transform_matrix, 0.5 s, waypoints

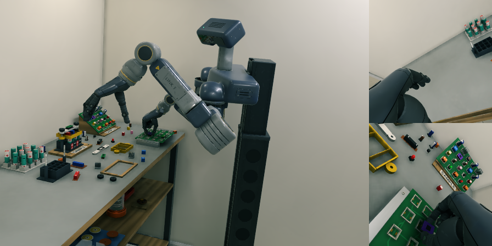R 354 -396 45, -5 -19 -98, 98 -19 -2, 6, tips 15 31 124, 16 60 125, 6 43 74, -10 40 66, -22 39 59. L 394 428 330, 0 0 -100, -100 0 0, 96, tips 15 12 123, 21 -106 124, 4 -106 125, -13 -107 122, -28 -104 102. Base. Camera 133 1589 650, 2 -97 -26, -100 -5 9
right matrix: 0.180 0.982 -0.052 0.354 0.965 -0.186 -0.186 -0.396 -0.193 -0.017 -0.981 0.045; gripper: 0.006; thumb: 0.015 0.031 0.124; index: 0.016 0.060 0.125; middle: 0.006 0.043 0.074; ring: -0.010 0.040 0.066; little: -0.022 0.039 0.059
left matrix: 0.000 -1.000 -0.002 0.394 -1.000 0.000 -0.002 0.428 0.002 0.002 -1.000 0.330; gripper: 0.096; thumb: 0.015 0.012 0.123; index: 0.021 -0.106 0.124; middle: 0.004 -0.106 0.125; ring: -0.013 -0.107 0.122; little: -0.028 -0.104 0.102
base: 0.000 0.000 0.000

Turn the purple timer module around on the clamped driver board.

right matrix: -0.244 0.969 0.026 0.378 0.955 0.245 -0.166 -0.392 -0.168 -0.016 -0.986 0.052; gripper: 0.000; thumb: 0.016 0.043 0.121; index: 0.017 0.051 0.122; middle: 0.006 0.043 0.069; ring: -0.010 0.040 0.060; little: -0.020 0.040 0.054
left matrix: 0.000 -1.000 -0.001 0.394 -1.000 0.000 -0.001 0.428 0.001 0.001 -1.000 0.330
